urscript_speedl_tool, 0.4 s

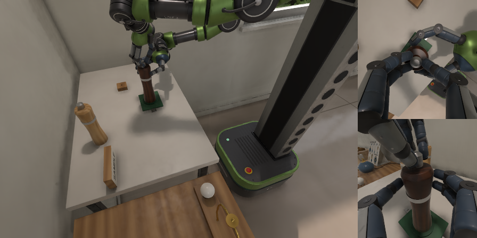R -154 399 660, -46 9 -88, -89 0 46, 50, tips 0 -33 145, 12 35 147, -12 33 146. L -155 352 656, -19 97 15, 63 0 77, 14, tips 0 16 144, 12 -16 146, -12 -14 145. Base. Camera 564, -2 73 68, 100 3 0

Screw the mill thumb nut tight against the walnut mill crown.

speedl(in_tool([0.000, -0.007, 0.002, -0.91, 0.00, 0.08]), a=5) # right
rq_move(149) # right
set_thumb([0.000, 0.000, 0.000]) # right
set_index([0.000, 0.003, 0.000]) # right
set_middle([0.000, 0.000, 0.000]) # right
speedl(in_tool([0.002, 0.002, 0.002, 0.43, -0.01, -1.69]), a=5) # left
rq_move(221) # left
set_thumb([0.000, 0.003, 0.001]) # left
set_index([0.000, 0.000, 0.000]) # left
set_middle([0.000, 0.000, 0.000]) # left
set_base([0.000, 0.000, 0.000])
